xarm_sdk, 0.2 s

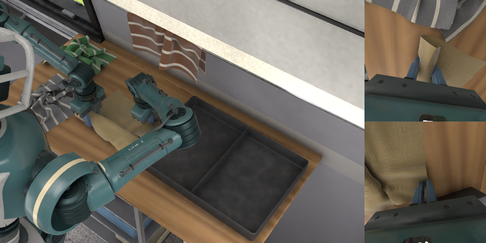R 523 -61 16, 21 0 -98, 98 -1 21, 8. L 404 100 18, 1 0 -100, 100 -1 1, 29. Base. Camera -255 -763 1290, 51 38 -78, 60 -80 0
right.set_servo_cartesian([523.0, -60.8, 15.8, 167.9, -0.1, 89.2])
right.set_gripper_position(58)
left.set_servo_cartesian([404.2, 100.3, 17.6, 179.3, 0.0, 89.6])
left.set_gripper_position(226)
base.move(0.0, 0.0, 0.0)

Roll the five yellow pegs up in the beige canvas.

right.set_servo_cartesian([529.3, -60.8, 14.8, 167.9, -0.1, 89.3])
right.set_gripper_position(68)
left.set_servo_cartesian([404.4, 100.3, 16.9, 179.4, 0.0, 89.7])
left.set_gripper_position(207)
base.move(-0.1, -0.1, 0.0)
